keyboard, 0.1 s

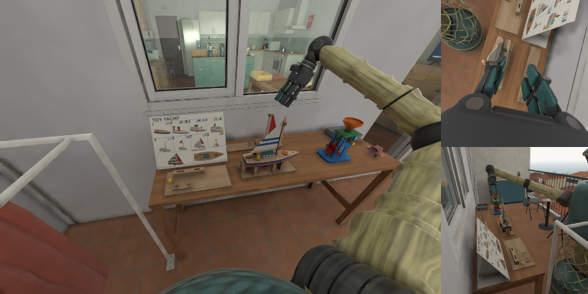R 301 249 701, -46 88 -10, -19 1 98, 42. Camera 620, 0 60 80, 100 1 0

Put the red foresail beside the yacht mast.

> a1 f7 w21 z3
